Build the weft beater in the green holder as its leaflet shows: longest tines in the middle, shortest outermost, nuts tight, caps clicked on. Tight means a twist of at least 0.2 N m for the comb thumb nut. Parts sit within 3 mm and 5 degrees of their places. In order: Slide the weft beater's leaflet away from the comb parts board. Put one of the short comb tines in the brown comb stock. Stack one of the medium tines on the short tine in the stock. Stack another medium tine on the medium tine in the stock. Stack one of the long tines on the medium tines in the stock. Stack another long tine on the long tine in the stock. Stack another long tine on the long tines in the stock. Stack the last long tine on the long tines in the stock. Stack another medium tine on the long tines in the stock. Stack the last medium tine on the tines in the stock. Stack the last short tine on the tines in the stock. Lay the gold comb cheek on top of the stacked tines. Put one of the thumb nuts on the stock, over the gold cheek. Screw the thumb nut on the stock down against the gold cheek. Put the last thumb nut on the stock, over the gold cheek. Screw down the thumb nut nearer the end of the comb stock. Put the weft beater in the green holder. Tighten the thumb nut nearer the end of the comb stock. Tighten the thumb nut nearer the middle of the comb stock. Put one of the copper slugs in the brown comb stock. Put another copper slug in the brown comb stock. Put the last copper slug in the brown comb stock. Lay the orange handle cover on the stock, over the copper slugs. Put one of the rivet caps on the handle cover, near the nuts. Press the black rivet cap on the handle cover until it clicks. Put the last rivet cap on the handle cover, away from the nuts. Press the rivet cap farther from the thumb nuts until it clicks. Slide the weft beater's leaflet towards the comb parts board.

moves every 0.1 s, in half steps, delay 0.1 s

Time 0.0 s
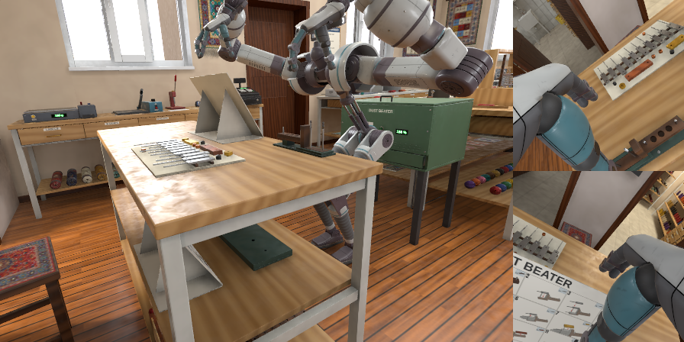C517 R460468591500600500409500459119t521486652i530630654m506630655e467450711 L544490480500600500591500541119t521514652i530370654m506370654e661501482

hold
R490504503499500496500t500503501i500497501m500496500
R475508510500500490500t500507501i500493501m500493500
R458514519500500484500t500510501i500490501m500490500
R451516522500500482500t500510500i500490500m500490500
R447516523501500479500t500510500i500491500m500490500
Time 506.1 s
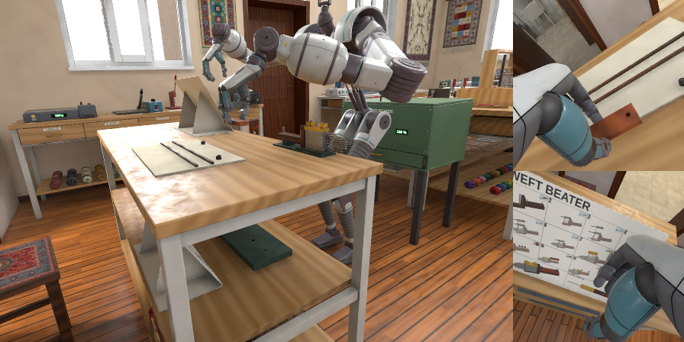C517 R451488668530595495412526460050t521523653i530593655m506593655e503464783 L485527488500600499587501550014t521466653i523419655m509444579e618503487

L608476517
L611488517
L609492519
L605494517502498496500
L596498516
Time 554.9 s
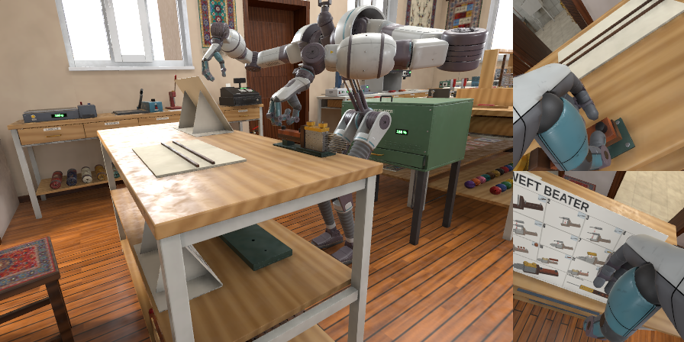C517 R449487668531595496412527460046t521524653i530591655m506591655e503464782 L525538506500600500586500551011t524464633i526419635m509446593e658484485

R413454489503496487500t500505500i500494500m500495500 L500438497t500507500i499494500
R400450486501496486500t500504500i500495500m500495500 L504422492
R398452486501498486500t500504500 L510416481t500501499
R402458488503498487500t501506499i500495499m500498499 L523430462
R409466487502498490500t500501500i500500499m500499500e446480423 L535452448
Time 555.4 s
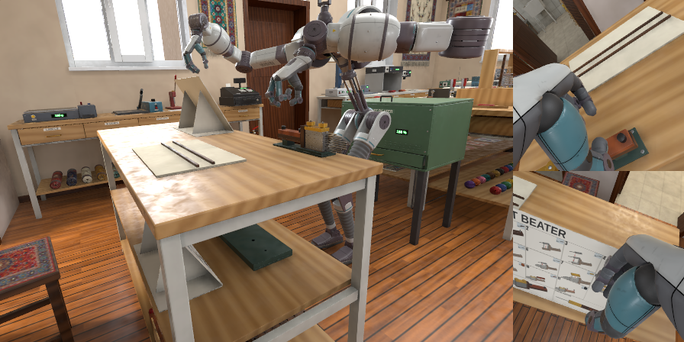C517 R427475665543590497417538459031t521532653i530583655m506584655e488465765 L526520503500600500586500551023t524472633i525412635m509446593e659476483

R412476487502498493500i500501500 L541470440e553334511
R410484489502498493500t500499500 L545480435e549336522
R406494490502498493500 L547484428e544352531
R399504488502498493500 L550486422e539368538
R395510486502498493500 L553484417500498500500e536384540
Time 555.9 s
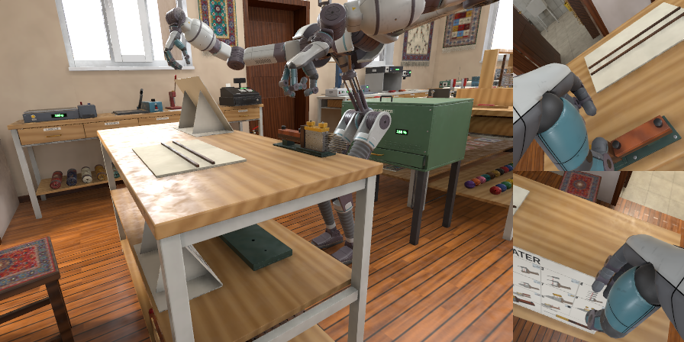C517 R403470662551586499422545457030t522533653i530583655m506583655e475460745 L537513487501600500586500551023t524472633i525412635m509446593e671439487

R402522485503498495500 L556484414
R416532486502498496500 L556484417
R460548492 L550486425
R500554497 L541488440
R521550503 L528490459
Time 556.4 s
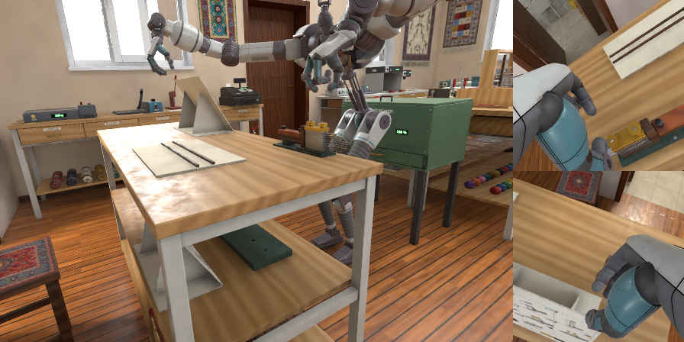C517 R385478659556583501425550457030t522533653i530583655m506583655e467456723 L551510466501600500586499551023t524473633i525412635m509446593e679416497

R519532505 L518490475
R511516501 L510496487
hold
hold
hold
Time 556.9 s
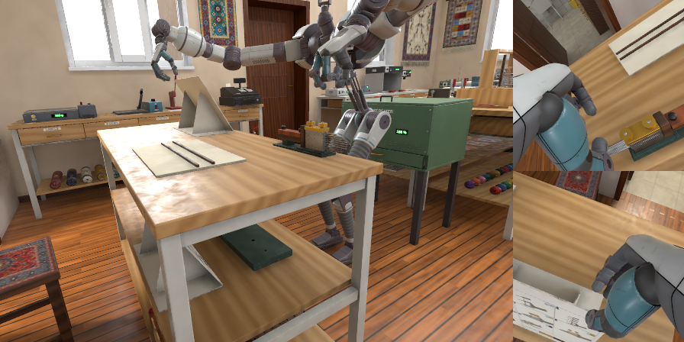C517 R389484659555584501425549457030t522533653i530583655m506583655e469461729 L554508461501600500586500551023t524473633i525412635m509446593e681412499

hold
hold
hold
L498502501
hold
hold
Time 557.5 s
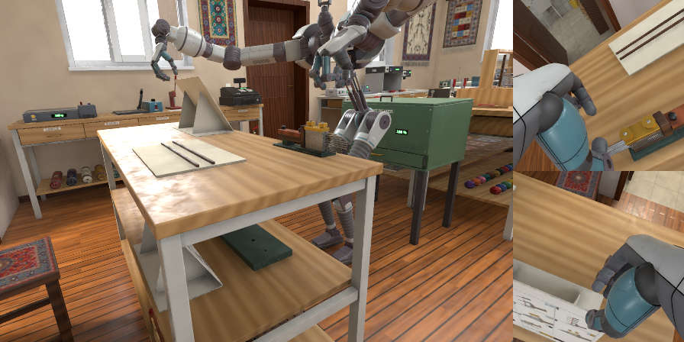C517 R388484659555584501425549457030t522533653i530583655m506583655e469461729 L554508462501600500586500551023t524473633i525412635m509446593e681412499

hold
R511514501
R523530502
R534546503
R539550504
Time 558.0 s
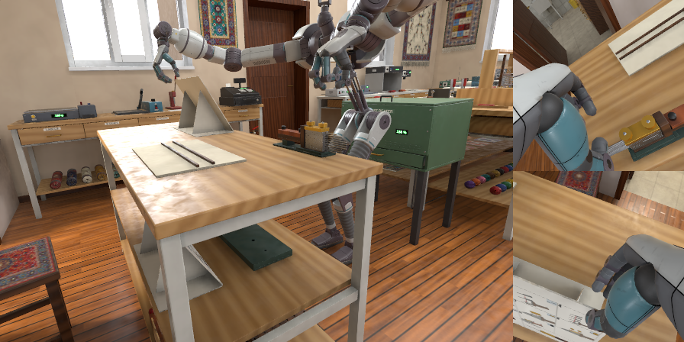C517 R391487659554584501424549457030t522533653i530583655m506583655e470463732 L554508462501600500586499551023t524473633i525412635m509446593e681412499

R539552504
R534548503
R526538500
R517526499502500499500 L500500500
R509512498
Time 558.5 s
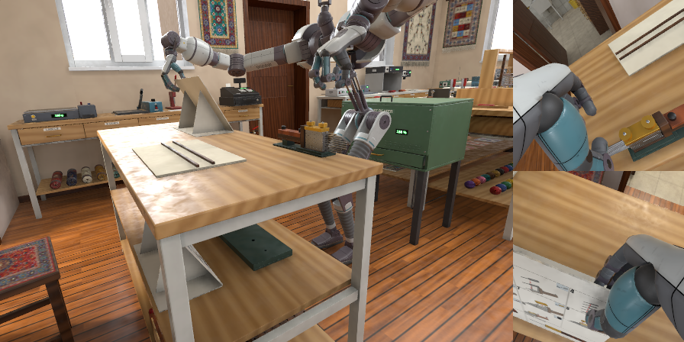C517 R400499660554584501424549457030t522533653i530583655m506583655e475471741 L554508462501600500586500551023t524473633i525412635m509446593e681412499

R503506500
hold
hold
Rt500501500i500498500m500498500
Rt500504500i500495500m500495500
Ri500495500m500495500
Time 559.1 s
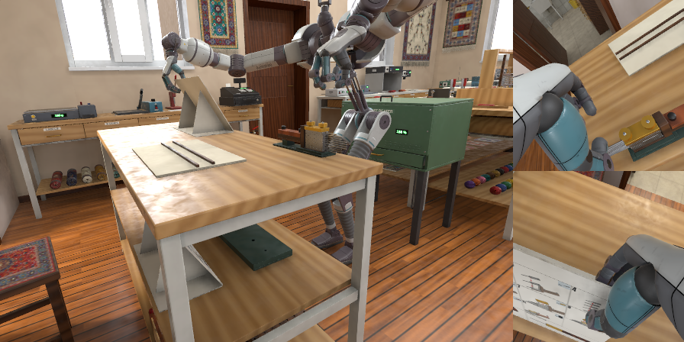C517 R401501660555584501425550457029t522533653i530583655m506583655e475472742 L554508462501600500586500551023t524473633i525412635m509446593e681412499

Rt500504500i500495500m500495500
Rt500503500i500495500m500495500
Rt500503500i500495500m500495500
Rt500503500i500494500m500495500
Rt500503500i500494500m500495500
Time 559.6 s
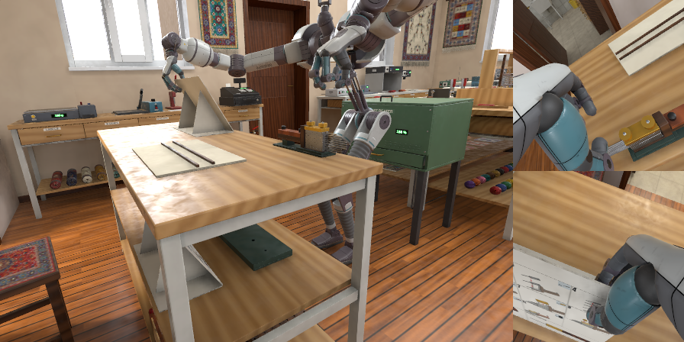C517 R401501660555584501425550457015t522539653i530574655m506574655e475472742 L554508462501600500586500551023t524473633i525412635m509446593e681412499

Rt499504501i500494500m500495500
Ri500494500m500494500
Rt500505500m500495500
Rt500507499
Rt500505499m500499499
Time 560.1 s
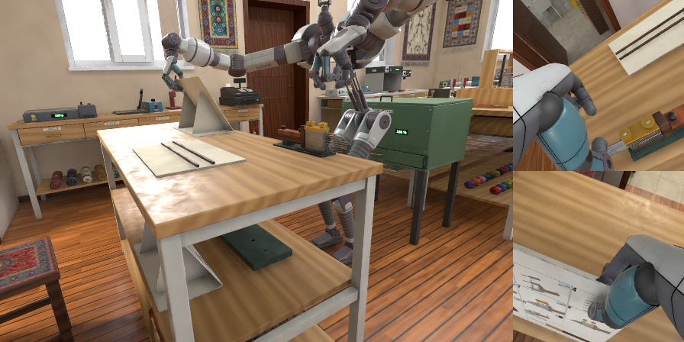C517 R401501660555584501425550457002t521544654i530566655m506566655e475472742 L554508462501600500586500551023t524473633i525412635m509446593e681412499

Rt500506498i500495498m500497498
Rt501511497i500491497m500495498
Rt502515495i500489496m501494497
hold
R503498497i499489496m501494497
R511498485t501515495
R520498471
R528500456
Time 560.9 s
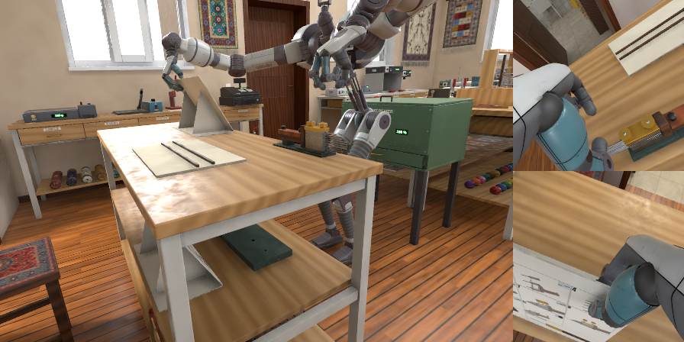C517 R401501659555584501425550457000t522546653i530564655m506565654e475472742 L554508462501600500586500551023t524473633i525412635m509446593e681412499

R532500448
R533500446
R533498446
R533498446
R533498446
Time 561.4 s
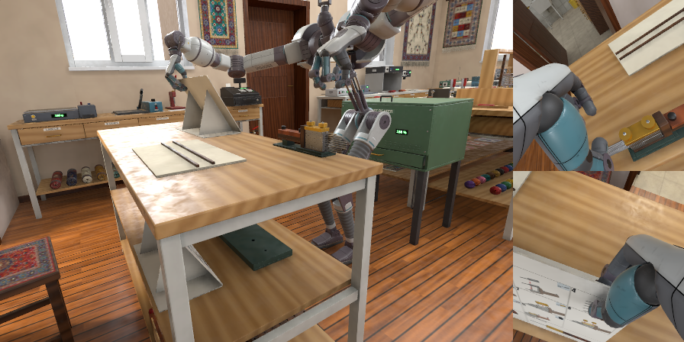C517 R409501647555584502425550457000t521546653i530564655m506565654e474473739 L554508462501600500586499551023t524473633i525412635m509446593e681412499

R533500446
R533500446
R533500446
R533498446
R535498445
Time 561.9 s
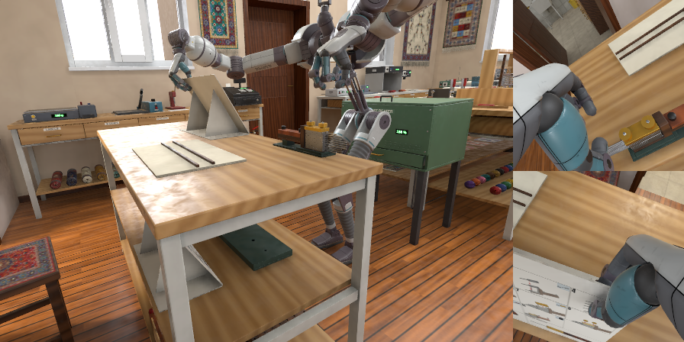C517 R418501633555584501425550457000t521546653i530564655m506565654e472475734 L554508462501600500586499551023t524473633i525412635m509446593e681412499

R535498448
R536500447
R533500446
R533500446
R532498448
